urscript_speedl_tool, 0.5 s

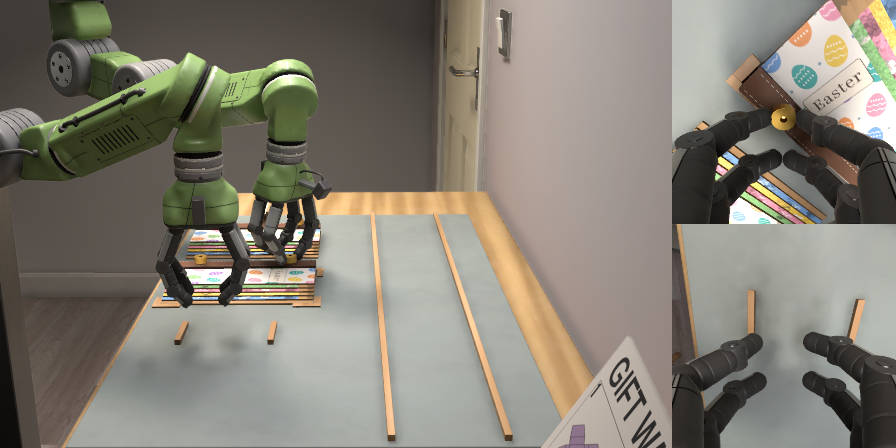R -170 406 1019, 0 100 0, 100 0 9, 32, tips 18 -24 147, 18 23 146, -18 23 146, -18 -23 146. L -89 440 1273, -7 99 8, -70 0 -72, 17, tips 19 16 146, 18 -17 147, -18 -9 144, -18 7 143. Base. Camera 1289, 0 30 95, 100 1 0

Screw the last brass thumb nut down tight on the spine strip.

speedl(in_tool([0.000, 0.000, 0.000, 0.00, 0.00, 0.00]), a=5) # right
rq_move(191) # right
set_thumb([0.000, 0.000, 0.000]) # right
set_index([0.000, 0.000, 0.000]) # right
set_middle([0.000, 0.000, 0.000]) # right
set_ring([0.000, 0.000, 0.000]) # right
speedl(in_tool([0.013, 0.027, -0.006, -0.19, 0.00, -1.74]), a=5) # left
rq_move(198) # left
set_thumb([0.000, 0.011, 0.000]) # left
set_index([0.000, -0.012, 0.001]) # left
set_middle([0.000, -0.022, 0.004]) # left
set_ring([0.000, 0.024, 0.004]) # left
set_base([0.000, 0.000, 0.000])
